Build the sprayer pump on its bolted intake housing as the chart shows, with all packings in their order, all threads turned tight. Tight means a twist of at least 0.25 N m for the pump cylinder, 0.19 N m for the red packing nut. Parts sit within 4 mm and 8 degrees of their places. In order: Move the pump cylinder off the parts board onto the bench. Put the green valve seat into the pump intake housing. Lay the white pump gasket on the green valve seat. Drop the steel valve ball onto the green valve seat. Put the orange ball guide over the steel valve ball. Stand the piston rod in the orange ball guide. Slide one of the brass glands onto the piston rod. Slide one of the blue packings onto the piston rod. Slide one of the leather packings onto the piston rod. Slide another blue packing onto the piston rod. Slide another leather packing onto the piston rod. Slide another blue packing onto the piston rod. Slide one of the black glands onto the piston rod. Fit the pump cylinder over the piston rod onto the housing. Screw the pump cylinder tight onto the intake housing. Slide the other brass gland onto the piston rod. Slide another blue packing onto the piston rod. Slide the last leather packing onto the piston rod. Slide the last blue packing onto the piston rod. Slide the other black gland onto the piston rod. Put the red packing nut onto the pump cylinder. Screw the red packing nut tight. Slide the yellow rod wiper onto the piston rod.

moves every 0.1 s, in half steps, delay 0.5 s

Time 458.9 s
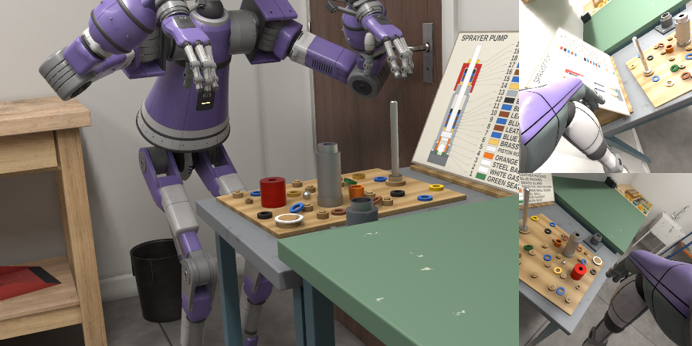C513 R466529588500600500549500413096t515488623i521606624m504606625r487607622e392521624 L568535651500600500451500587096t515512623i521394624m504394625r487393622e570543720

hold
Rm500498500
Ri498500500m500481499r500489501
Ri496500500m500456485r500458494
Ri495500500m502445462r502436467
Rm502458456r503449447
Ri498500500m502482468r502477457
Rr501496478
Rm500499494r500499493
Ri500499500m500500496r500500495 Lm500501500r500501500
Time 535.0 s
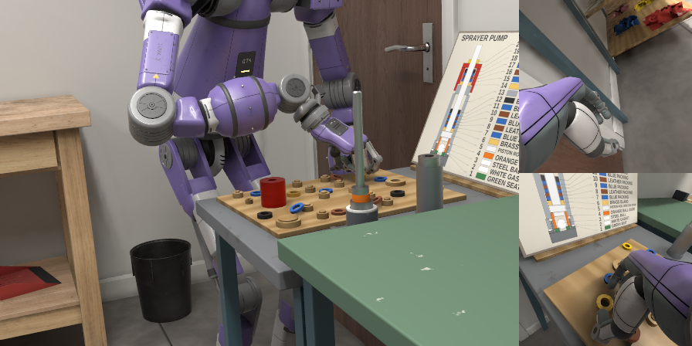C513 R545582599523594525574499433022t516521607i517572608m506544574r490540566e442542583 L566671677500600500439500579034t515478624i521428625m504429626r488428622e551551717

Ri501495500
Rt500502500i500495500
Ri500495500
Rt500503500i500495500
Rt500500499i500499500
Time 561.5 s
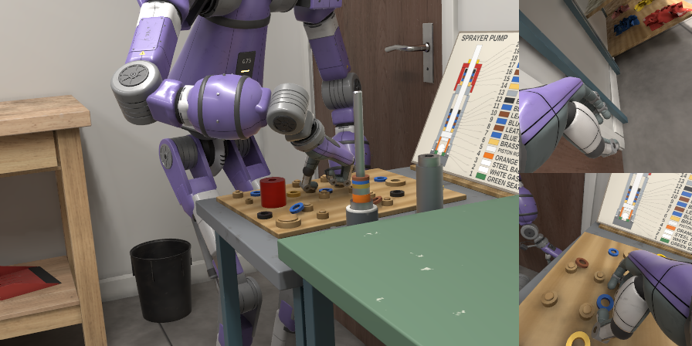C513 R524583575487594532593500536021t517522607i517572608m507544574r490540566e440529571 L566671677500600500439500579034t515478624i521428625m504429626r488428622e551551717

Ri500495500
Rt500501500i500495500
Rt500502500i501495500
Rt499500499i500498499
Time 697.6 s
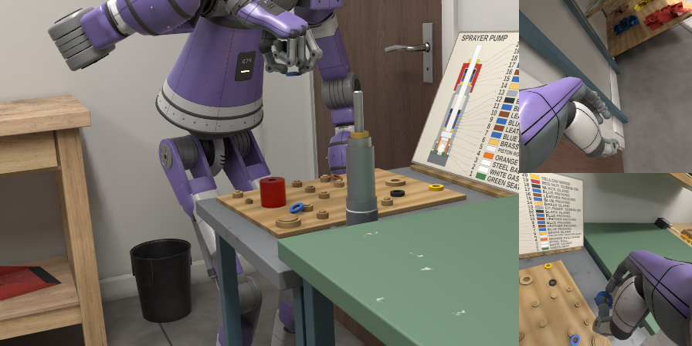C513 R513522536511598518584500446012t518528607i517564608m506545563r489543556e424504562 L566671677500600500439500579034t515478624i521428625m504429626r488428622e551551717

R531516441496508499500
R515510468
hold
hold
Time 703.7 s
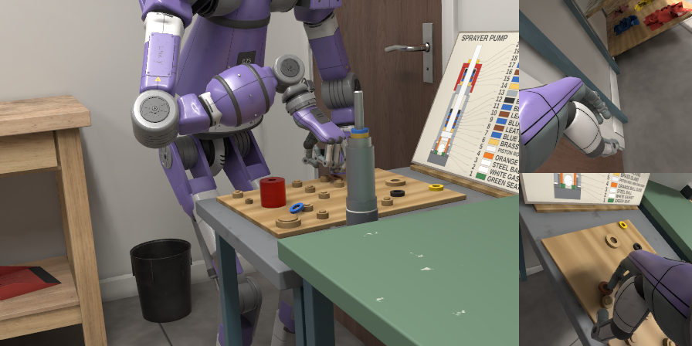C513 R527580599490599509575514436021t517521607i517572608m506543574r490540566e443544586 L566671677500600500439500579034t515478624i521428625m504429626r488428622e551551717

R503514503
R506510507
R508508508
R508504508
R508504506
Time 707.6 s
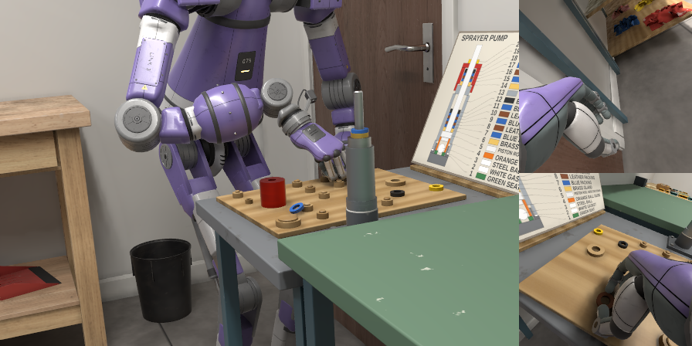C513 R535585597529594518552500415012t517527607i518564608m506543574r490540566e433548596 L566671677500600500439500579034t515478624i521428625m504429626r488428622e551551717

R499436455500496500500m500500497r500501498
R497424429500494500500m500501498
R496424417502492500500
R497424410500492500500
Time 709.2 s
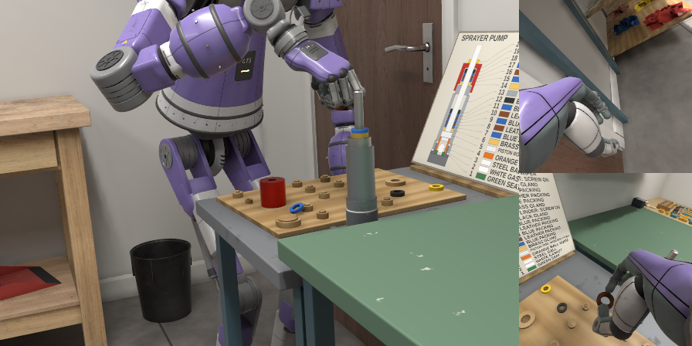C513 R532536544526594522564500423012t518528607i518564608m506544568r490541560e434520566 L566671677500600500439500579034t515478624i521428625m504429626r488428622e551551717

R496494390498494499500m500500497
R497512404498496500500t499505498i501492497r500501498
R496520427498496500500m500501497r500501498
R498516459
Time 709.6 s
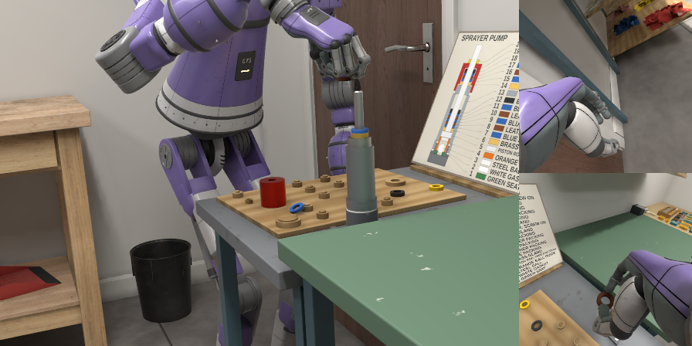C513 R531523523525594524569501427012t518528607i518564608m506544567r490541560e440511560 L566671677500600500439500579034t515478624i521428625m504429626r488428622e551551717

R498508484t500505497
Rr500500499
R500502500t499503498i501494497
Rt499502498i501495497m500499502r500499501
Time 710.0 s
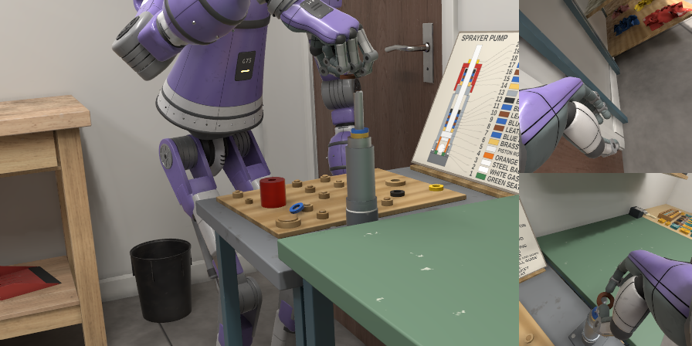C513 R530525507524594525571500430012t517527607i517564609m506545564r490543557e449507557 L566671677500600500439500579034t515478624i521428625m504429626r488428622e551551717

R505502505502500500500m500499503r500499502
R511502512505500497500i501495498m500499503r500499503
R514504515507500494500m500500502
R514506515505500495500
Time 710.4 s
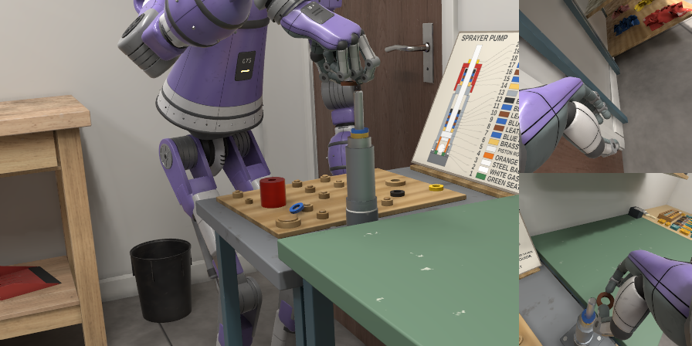C513 R530526505524594524571500430012t517527607i517564609m506545563r490543556e450507557 L566671677500600500439500579034t515478624i521428625m504429626r488428622e551551717

R511508510503500497500
R505512505501500498500
R500512500
R500514500
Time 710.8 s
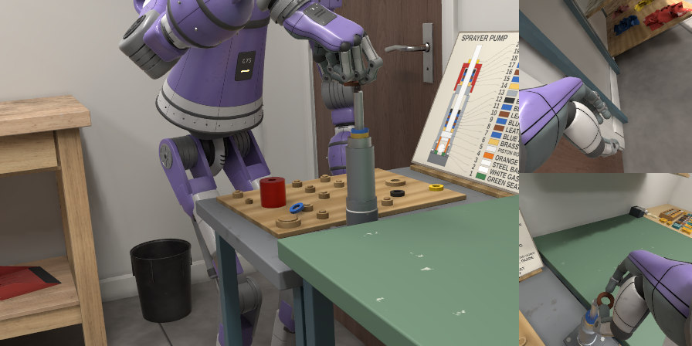C513 R532526506526593527571500430012t517528607i518564609m506544566r490542559e450508557 L566671677500600500439500579034t515478624i521428625m504429626r488428622e551551717

R500520500
R500530500e492506502
R500542500
R498550500
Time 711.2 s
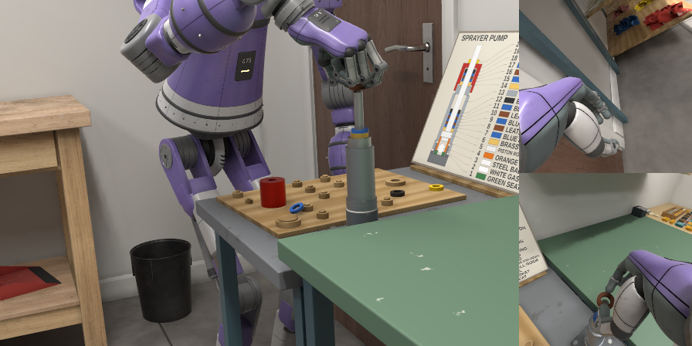C513 R533529508528592528571500430012t517528607i518564609m506544567r490542559e450509558 L566671677500600500439500579034t515478624i521428625m504429626r488428622e551551717

R500548500
R500536500
R500518500
R500508500
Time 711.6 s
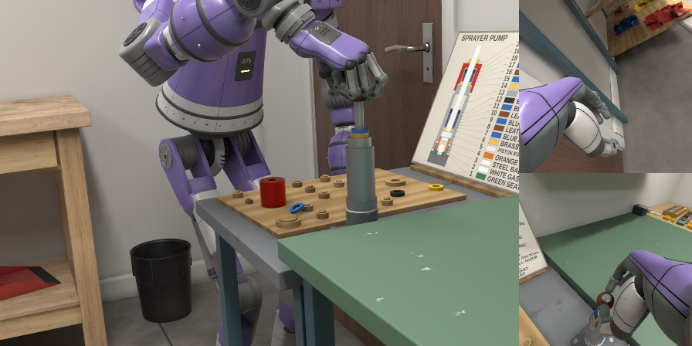C513 R533534508528592528571500430012t517528607i518564609m506544567r490542559e449511559 L566671677500600500439500579034t515478624i521428625m504429626r488428622e551551717

hold
hold
R500502500t500501499i501495498m500500501r500500501
R500504500i500498499
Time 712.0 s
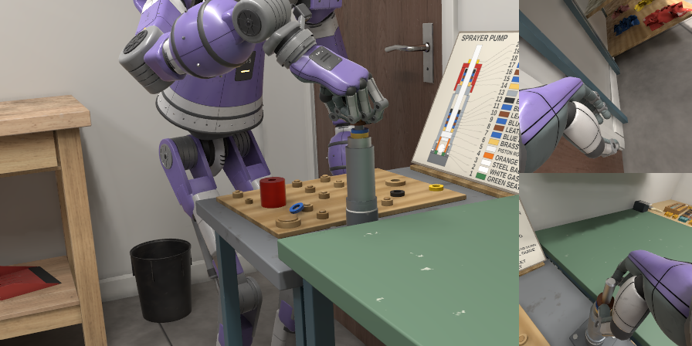C513 R533542508528592528571500430012t517528607i518564609m506544567r490542559e449514560 L566671677500600500439500579034t515478624i521428625m504429626r488428622e551551717

Rt500499500i500501500m500500499r500500499
R500502498m500500499r500500499
R492498492t500498500i500502500
R482494484t499494500i499507499m500499503r500499503
R460492479i499507499m500499505r500499505
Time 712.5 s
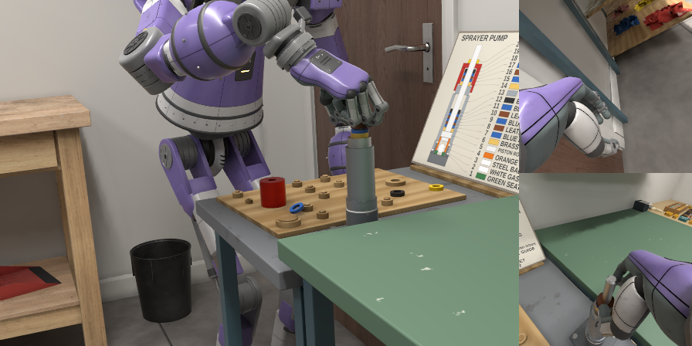C513 R533542508528592528571500430012t517527607i518564609m506544567r490542560e449514560 L566671677500600500439500579034t515478624i521428625m504429626r488428622e551551717

R443492485m500500506r500499505
R424504508498498500500m500500505r500499504
R423520537494494501500
R443544561490490500500
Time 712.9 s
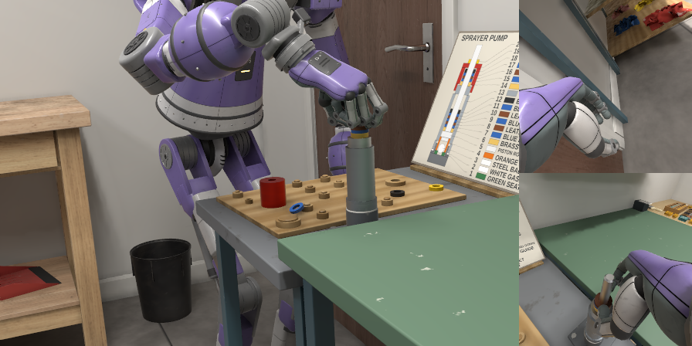C513 R531542506528592528571500430016t517525607i517567608m506544567r490542559e448514560 L566671677500600500439500579034t515478624i521428625m504429626r488428622e551551717

R471562573486486501500r500500501
R490574579484482502500
R501578578482482502500
R502576576484482502500
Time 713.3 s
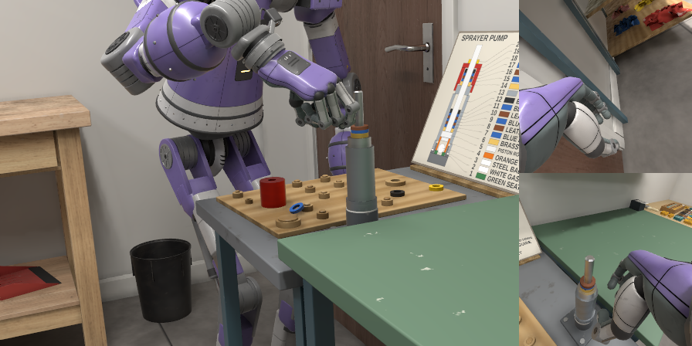C513 R517543508527593527572499431022t516521607i517572608m506543574r490540565e435515563 L566671677500600500439500579034t515478624i521428625m504429626r488428622e551551717

R503578578484482502500
R504576567486484501500
R504576557488486501500
R502562534492492500500
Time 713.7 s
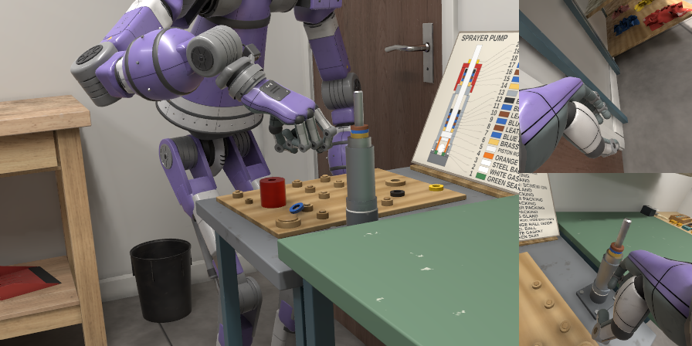C513 R514558523523596518580492440022t516521607i517572608m506543574r490540566e422520571 L566671677500600500439500579034t515478624i521428625m504429626r488428622e551551717

R500548516
R499528504
R500508500500500500500
hold
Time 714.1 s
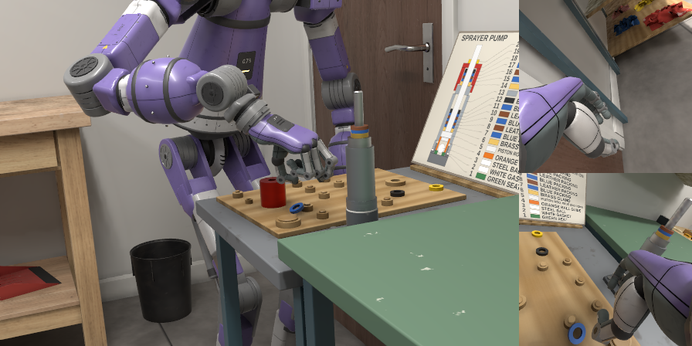C513 R514573537520597510586487451022t516521607i517572608m506543574r490540566e417526578 L566671677500600500439500579034t515478624i521428625m504429626r488428622e551551717

hold
R500506500
R500512500
R498516500
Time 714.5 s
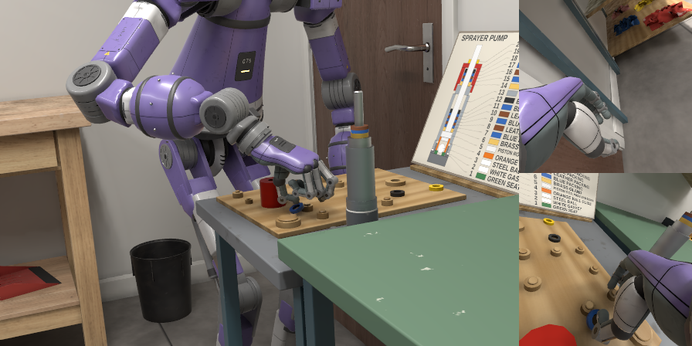C513 R514580539520598509587486452022t516521607i517572608m506543574r490540566e418528580 L566671677500600500439500579034t515478624i521428625m504429626r488428622e551551717

R496514501
R492512502t501500500
R490512500
R490508500e491490498
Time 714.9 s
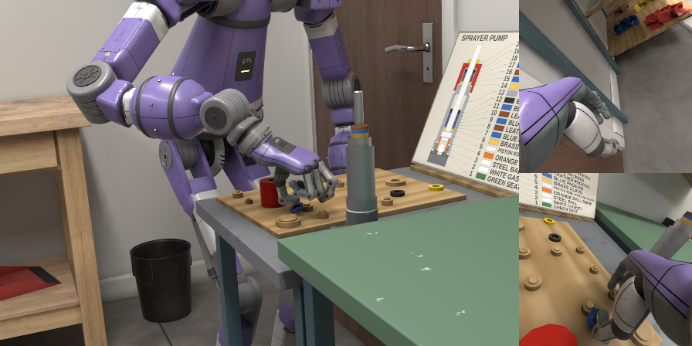C513 R514582539520597509587486452022t516521607i517572608m506543574r490540566e418529580 L566671677500600500439500579034t515478624i521428625m504429626r488428622e551551717

R488506501e489490498
Rt499498501
hold
Rt498497502
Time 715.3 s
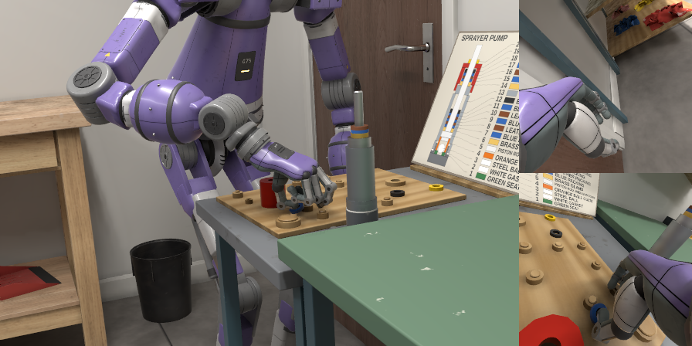C513 R513583539520597509587486452020t518523606i517572608m506543574r490540566e417529580 L566671677500600500439500579034t515478624i521428625m504429626r488428622e551551717

Rt497496502
R498502499
R498494499t497495502
R496484501502498501500
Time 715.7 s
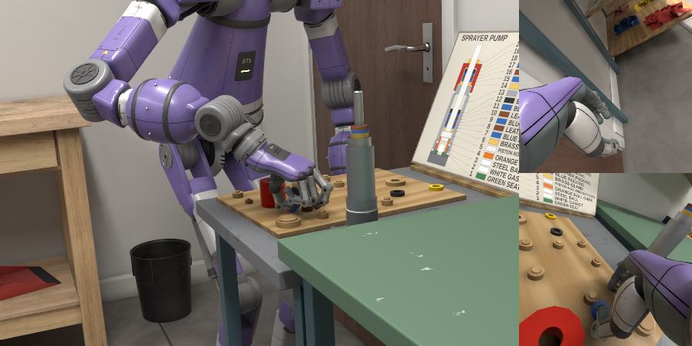C513 R512583540520598509587486452019t518524605i517572608m506543574r490540566e416527580 L566671677500600500439500579034t515478624i521428625m504429626r488428622e551551717

R491476504511496502500t498497501
R485474508521496503500
R484488510528494505500
R486506510526494506500t500501500
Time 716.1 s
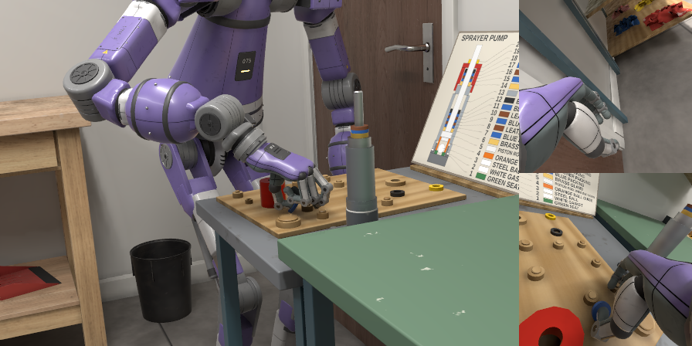C513 R512582540520598509587487452022t516520607i517572608m506543574r490540566e416527580 L566671677500600500439500579034t515478624i521428625m504429626r488428622e551551717

R489520507519496503500t501501499
R495524503t501502499
R498518500t502502499
R500508500
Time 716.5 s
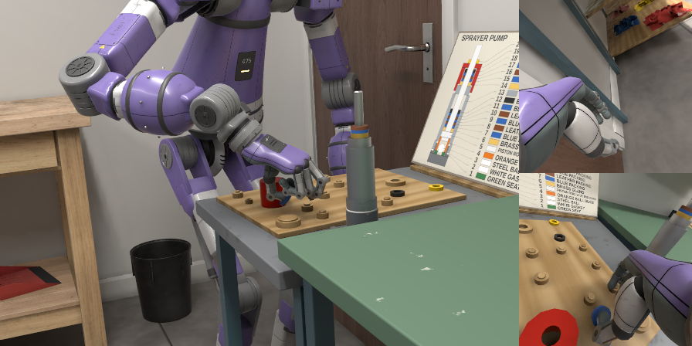C513 R509579542517595525589496454024t515519608i517572608m506543574r490540566e415524577 L566671677500600500439500579034t515478624i521428625m504429626r488428622e551551717

hold
hold
Rt500501499
R500498500
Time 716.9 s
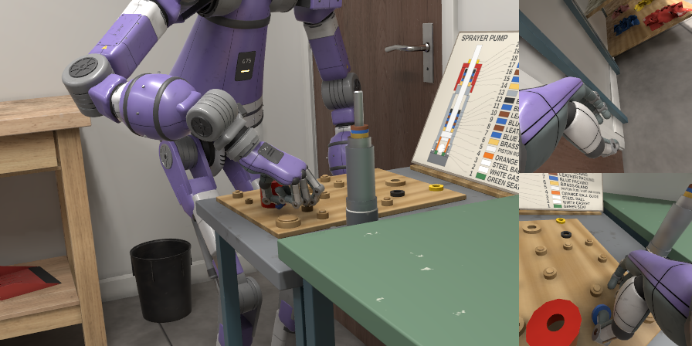C513 R508583543516594530589500455022t516521607i517572608m506543574r490540566e417525577 L566671677500600500439500579034t515478624i521428625m504429626r488428622e551551717

R500490500
R504484499
R513478501
R526482504t500500501
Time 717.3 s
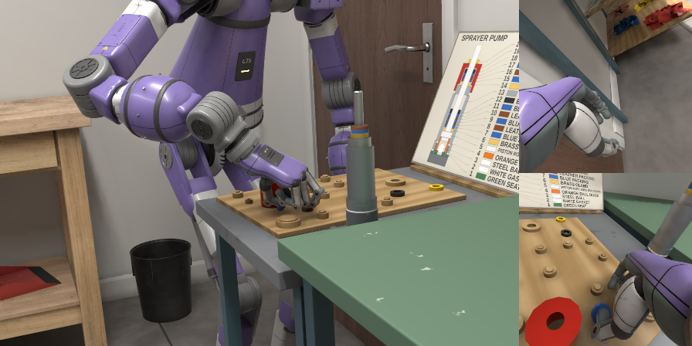C513 R508583543516594530589500455021t517521606i517572608m506543574r490540566e417525577 L566671677500600500439500579034t515478624i521428625m504429626r488428622e551551717

R538490505
R548496503t500499501
R550500504
R548500505
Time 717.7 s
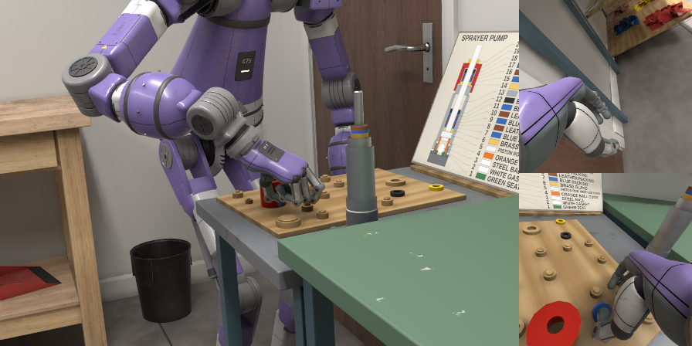C513 R509579543516594530589500455021t517522606i517572608m506543574r490540566e417524577 L566671677500600500439500579034t515478624i521428625m504429626r488428622e551551717

R545504506
R536508504
R521514503
R506518501500500500500
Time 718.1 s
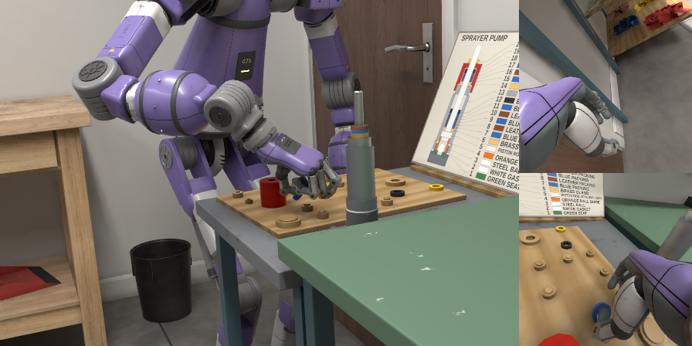C513 R519578544516594530589500455021t517522607i517572608m506543574r490540566e424527575 L566671677500600500439500579034t515478624i521428625m504429626r488428622e551551717

R500518500
R498514499
hold
R500502500
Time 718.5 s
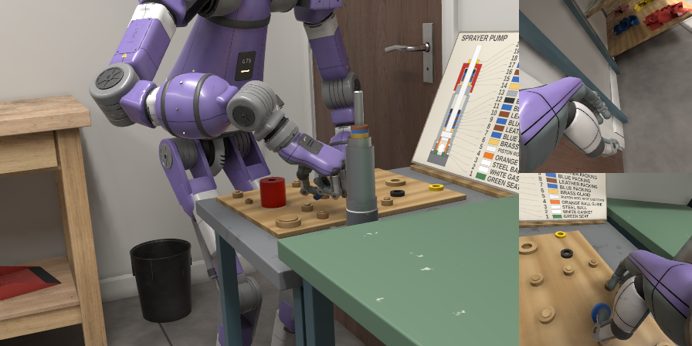C513 R525580544515594530589500455021t517521607i517572608m506543574r490540566e430530574 L566671677500600500439500579034t515478624i521428625m504429626r488428622e551551717

Rt501500499
hold
hold
R498500500
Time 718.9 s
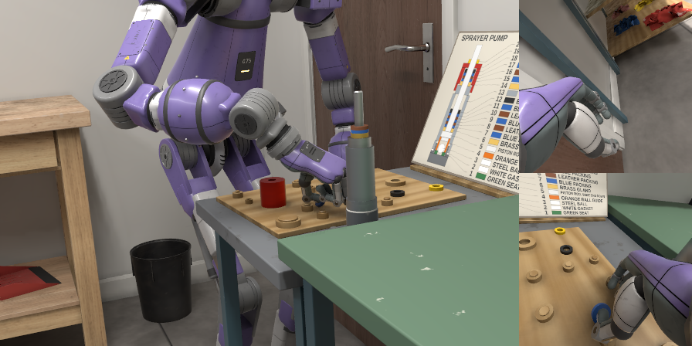C513 R525583544515594531589500455021t517521607i517572608m506543574r490540566e431531575 L566671677500600500439500579034t515478624i521428625m504429626r488428622e551551717

R496500499t499500500
R494500499
R493500498
R493498498t500500501
